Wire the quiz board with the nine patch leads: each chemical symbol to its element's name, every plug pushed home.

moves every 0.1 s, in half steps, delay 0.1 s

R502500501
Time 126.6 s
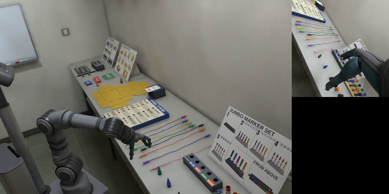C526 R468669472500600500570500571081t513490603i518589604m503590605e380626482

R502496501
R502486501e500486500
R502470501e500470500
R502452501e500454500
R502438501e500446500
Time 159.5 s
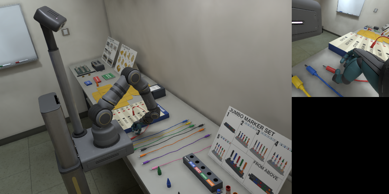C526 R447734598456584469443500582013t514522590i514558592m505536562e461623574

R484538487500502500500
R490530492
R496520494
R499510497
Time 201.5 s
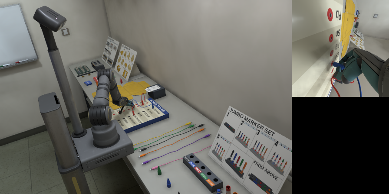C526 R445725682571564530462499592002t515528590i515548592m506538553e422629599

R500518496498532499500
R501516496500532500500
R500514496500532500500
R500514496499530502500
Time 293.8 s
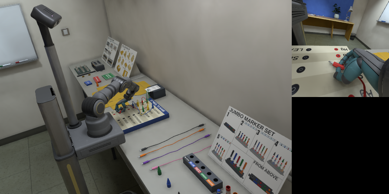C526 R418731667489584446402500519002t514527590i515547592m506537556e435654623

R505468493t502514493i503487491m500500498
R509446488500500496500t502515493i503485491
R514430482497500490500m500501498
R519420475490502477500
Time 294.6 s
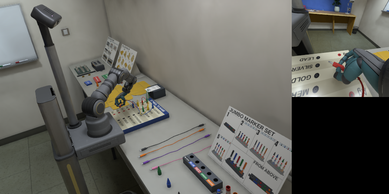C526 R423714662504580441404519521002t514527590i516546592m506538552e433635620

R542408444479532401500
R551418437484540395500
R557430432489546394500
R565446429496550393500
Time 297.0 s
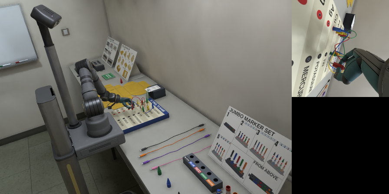C526 R447715652566559453558500581002t514527590i516546592m506538552e390617615

R500518500
hold
hold
hold
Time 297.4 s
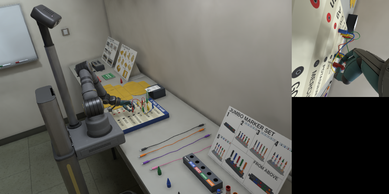C526 R446720652566559453558500581002t514527590i516546592m506538552e389620617

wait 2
R503506503
R504512506
R507516505
R510514502
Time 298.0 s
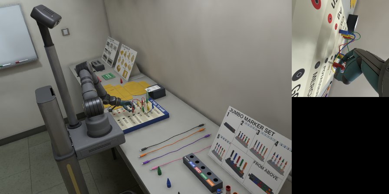C526 R446721653566559453558500581002t514527590i516546592m506538552e389621618

R511510500
R511510500
R507508499
R503508499
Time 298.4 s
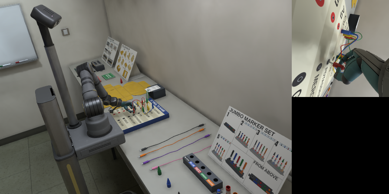C526 R448723653566559453558500581002t514527590i516546592m506538552e389623619

hold
hold
hold
R496502499502500505500t503517491i503484489
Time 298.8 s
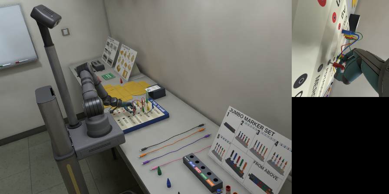C526 R448723653566559453558499581002t513528590i516546592m506538552e389623620

R490502498503500508500
R488508497505500509500t504518491i504483489
R491514496507500509500
R494520498
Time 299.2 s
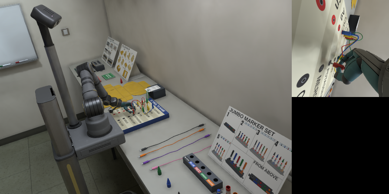C526 R447724653564562454558500581002t513528590i515547592m506538552e389623619

R497522497
R499518497500508504500
R499516497500518504500i504482487
R499516497499526502500
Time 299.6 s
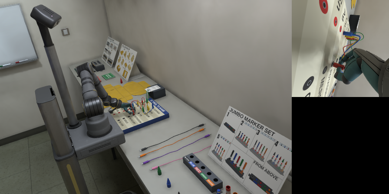C526 R446726653562564454560499580002t513528590i515547593m506538552e389623620

R499516497499530502500
R499512497499532502500
R499512497499532502500
R499514497499532502500
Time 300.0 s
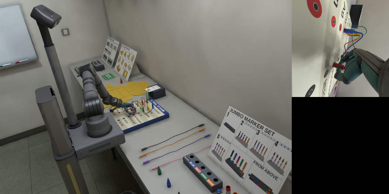C526 R446727653553565445572499569002t513528590i515547592m506538552e392626622

R497516497499530502500
R497516497499522504500
R498514495
hold
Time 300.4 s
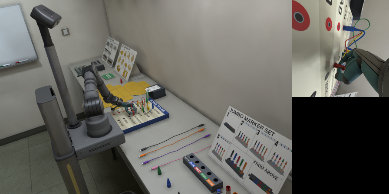C526 R446728653545565438582499558002t511528590i515547592m506538552e394629624

R498512495497502501500
hold
hold
hold
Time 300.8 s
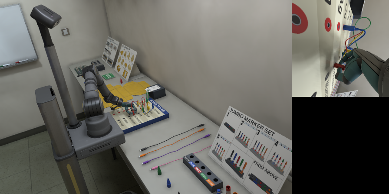C526 R446728653544565438582499557002t511528590i515547592m506538552e395629624

R498506495t504513493i503486491
R498500495t501505498i501495497
Rt500499500i500500501
R499496497t500498500i500501500
R497484501t501498500i500501500
R493468506t500497500i500502500
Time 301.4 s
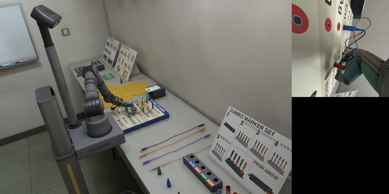C526 R445727653544565437582500557004t510527590i515549593m506538552e395629624

R486446518t500494501i499506499m500500502
R477428530t501495500i499509498m500499505
R473406541t502498500i499507499
R470390544502500501500t503500500i500503500m500500505
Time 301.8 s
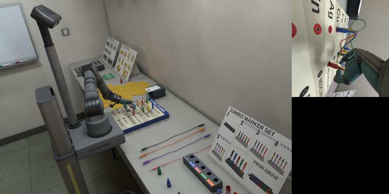C526 R443721655543565437582500557012t511522590i514555592m506537554e395625622

R478378534508502501500m500500505
R488370519516504504500i500499500m500500505
R512370498527512507500
R536376480542522508500
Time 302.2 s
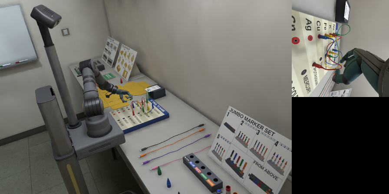C526 R439703661543567439583498556013t514522590i514558592m506537561e395616615

R575404457550536509500
R611436439553550508500
R636466423553562506500
R649484418557568503500
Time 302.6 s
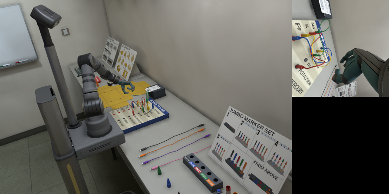C526 R448687656530582452591490541013t514522590i514558592m506537562e400604603

R653492413560572500500
R652496410564576497500
R653498408565576494500
R650502409566578490500
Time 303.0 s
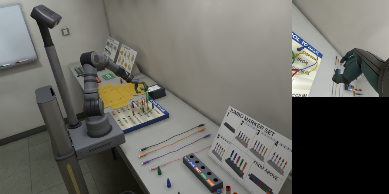C526 R471685644514595472599485500013t514522590i514558592m506537562e407600597

R648510411564576487500
R645518412559574483500
R645528414553570480500
R642538415550566477500
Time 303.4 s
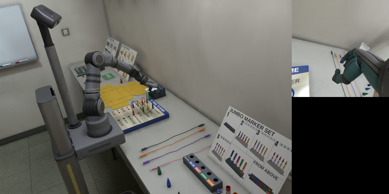C526 R494687631514599501588488454013t514522590i514558592m506537562e414601596

R639552418544560477500
R635562421538554474500
R632572424533548477500
R626582428529542477500
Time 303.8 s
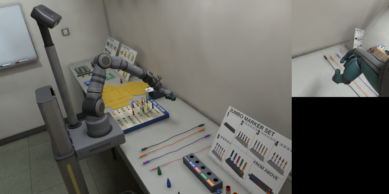C526 R516694619530594518565494425013t514522590i514558592m506537562e424608603

R615592434523534479500
R601598441518528481500
R583602454514520486500
R564600463510514491500
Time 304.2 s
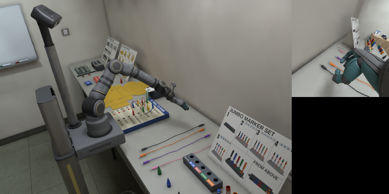C526 R536707608544587523547499412013t514522590i514558592m506537562e437622609

R545594475
R529584486
R516572493
R508556497
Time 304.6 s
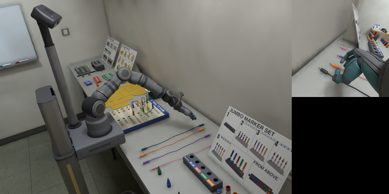C526 R545721603549584523542501409013t514522590i514558592m506537562e446636611

R503536497
hold
R501508498
hold
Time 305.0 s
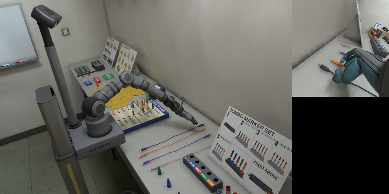C526 R546729603549584523542501409013t514522590i514558592m506537562e448642611

hold
hold
R513508505500502500500
R528516511500506500500
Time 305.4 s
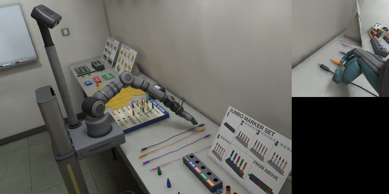C526 R546729603549584523542501409013t514522590i514558592m506537562e448643611

R542528519500510500500
R549536522500512500500
R546544520500512500500
R536544517
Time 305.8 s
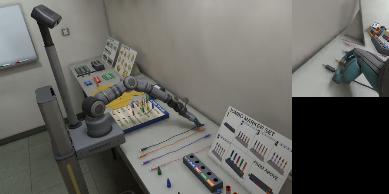C526 R552733605550584520537500407013t514522590i514558592m506537562e452650609

R523540512500506500500
R513532505
R506522502
hold
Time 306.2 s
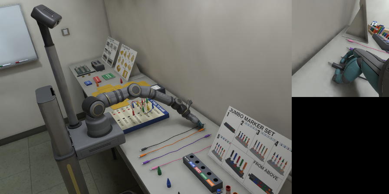C526 R556740607551584518534500406013t514522590i514558592m506537562e456661604

hold
R501500498
hold
Rm499500500
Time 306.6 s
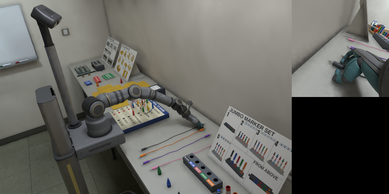C526 R556740607551584518534500406013t514522590i514558592m506537562e457662604

hold
hold
Rt501504500i501495500
hold
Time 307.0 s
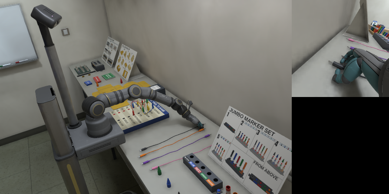C526 R556740607551584518534500406013t514522590i514557592m505537562e457662604

Rt501504500i501495500
Ri500495500
Rt500502500i500495500
Ri500495500
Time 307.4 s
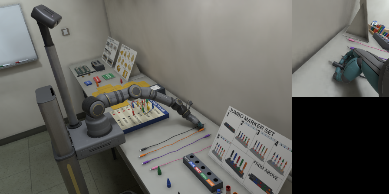C526 R556740607551584518534500406005t515526590i515551592m505537562e457662604

Rt500502500i501495500
Rt500500499i501498498
Rt500504497i501495496m501500498
Rt501508496i501493495m501500497
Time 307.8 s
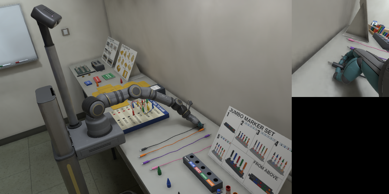C526 R556740607551584518534500406004t515526591i516549592m505537562e457662604

Rt501508496
Rt501509497i501492497m500500497
hold
Rm500500497
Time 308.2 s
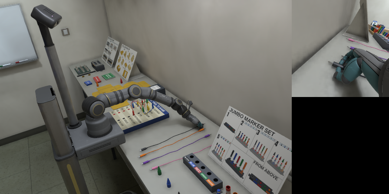C526 R556740607551584518534500406002t515528590i515548591m506537558e457662604

Rt501509496
Ri502492496m500500497
hold
R501490498t502513493i503488493m500500498
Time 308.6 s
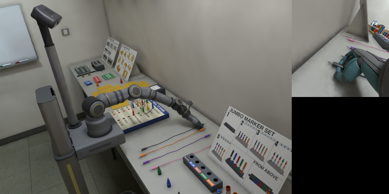C526 R556740607551584518534500406002t514528590i516548592m506537555e457662604

R501476498t502514492i502487491m500501498
R500452500t502516492i502486491
R500430500
R500406500501502498500
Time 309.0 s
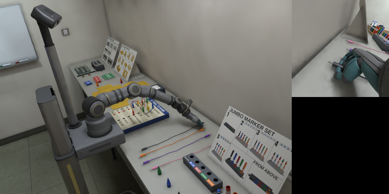C526 R557736607551584519534500406002t514528590i516547591m506538553e456660604

R500384500499502497500
R484368502497502501500
R460362508494500509500
R425374515491496518500e445372502
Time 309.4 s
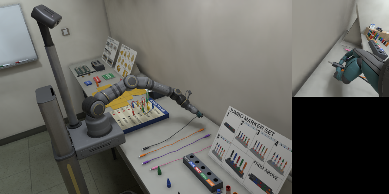C526 R556718608552584518533499406002t514528590i516548592m506538553e454647606

R391398525485492526500e434374499
R364426532480484535500
R348448536475478540500
R341464537470470542500
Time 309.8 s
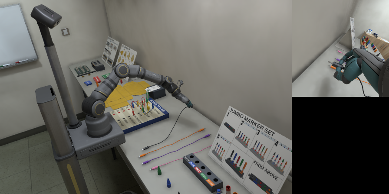C526 R539703611539591513538497408002t514528590i516548592m506538553e444627607

R338474539468464543500
R335482540462458541500
R335488541458452541500
R335492541454446540500
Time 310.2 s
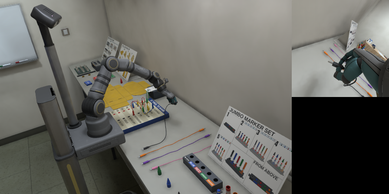C526 R513699618517599502557492418002t514528590i516548592m506538553e431614605

R334496543450442538500
R332498543447436535500
R332500543444430532500
R332502543442426526500t503515491
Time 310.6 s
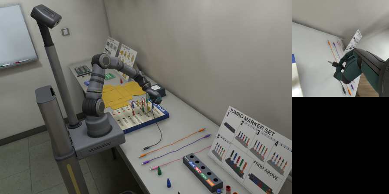C526 R486698624500598479581487443002t514528590i516548592m506538553e420607604

R330504542440422521500
R328506543439418517500
R328506543441416513500
R327510540445414508500
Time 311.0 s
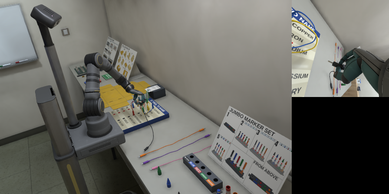C526 R459698630505586449598486487002t515528590i516548592m506538553e410605604

R327512539448414505500
R331516534454418501500
R340520533459424501500
R372540524466442499500
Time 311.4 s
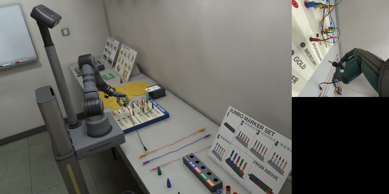C526 R433700637531570436593492536002t515528590i516548592m506538553e399606605

R411562518471462501500
R451580509480480501500
R479584504488490502500
R494574500
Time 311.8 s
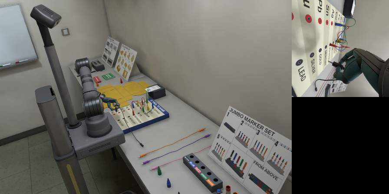C526 R419709640545560434583499556002t515528590i516548592m506538553e391612612

R500562500
R503542499
R503524499
hold
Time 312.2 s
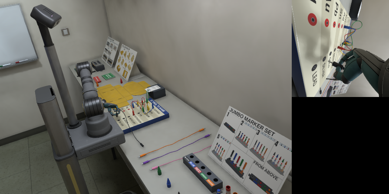C526 R418718640546559434582500557002t515528590i516548592m506538553e389620617

hold
hold
hold
hold
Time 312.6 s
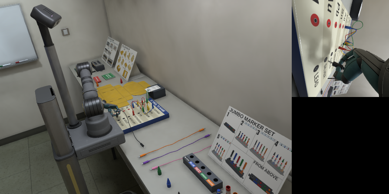C526 R418719640546559434582500557002t515528590i516548592m506538553e389621618

hold
hold
R507506499
R511512500
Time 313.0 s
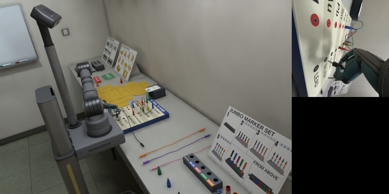C526 R418719640546559434582500557002t515528590i516548592m506538553e389621618

R513516499
R512514498
R512512496500500500500
R510510496
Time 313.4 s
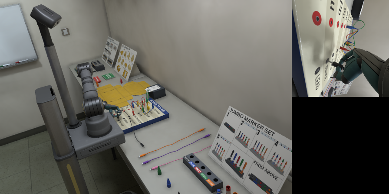C526 R420722640546559434582500557002t515528590i516548592m506538553e389622619

R508508497
R503508499
hold
hold
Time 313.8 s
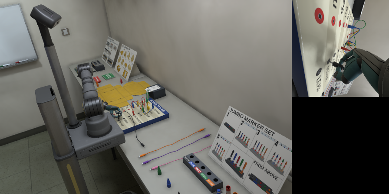C526 R421723639546559433582500557002t514528590i516548592m506538553e389623620

hold
hold
Rt504515491
Rt505516491i503485491
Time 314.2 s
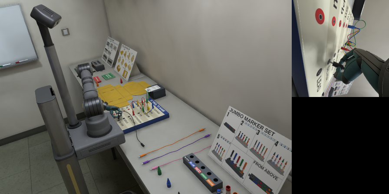C526 R421723639546559434582500557002t514528590i516548592m506538553e389623620

R495500502504500501500t505517490i503484490
R490502504507500505500
R490508504510500506500
R494516504510500508500
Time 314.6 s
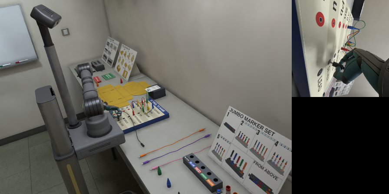C526 R420723640545561435582500557002t516528590i515548592m506538553e389623619

R497520501
R498520499503498503500
R498518499502490501500
R499516497502480501500
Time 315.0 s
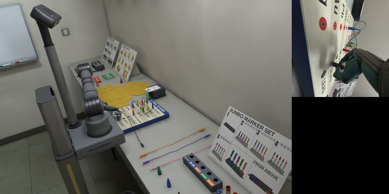C526 R419725640544564437582500557002t515528590i515548592m506538553e389623620

R499516497499472502500
R499512497499468502500
R499510497499468502500
R499512497499468502500
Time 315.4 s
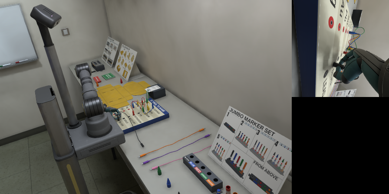C526 R419727640552564444573500568002t515529590i515548593m506538553e387622619

R499514497500468500500
R499514497499468502500t501516491i504482487
hold
hold
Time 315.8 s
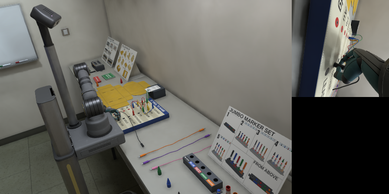C526 R419727641561565454561499579002t514529589i515548593m506538553e385621617

hold
hold
hold
R501504498t503512495i503487492
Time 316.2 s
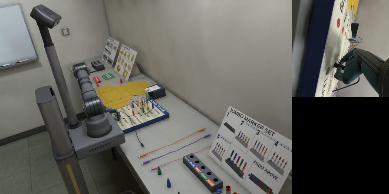C526 R419728641562565456559499581002t513529589i515548593m506538553e384620616

R501500498t501504499i501496498
Rt500499500i500501500
R501496498t500498500
R498484499t500497500i500502500
R492466503t500497501i500502500
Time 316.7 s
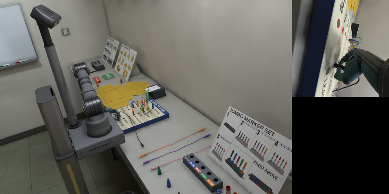C526 R419727641562565456558500581004t513528589i515550593m506538553e384620616

R482446512t500494501i499508499m500499502
R470430522m500499505
R454426533506500507500t501497500i499505499m500499506
R441428541513500516500m500499506
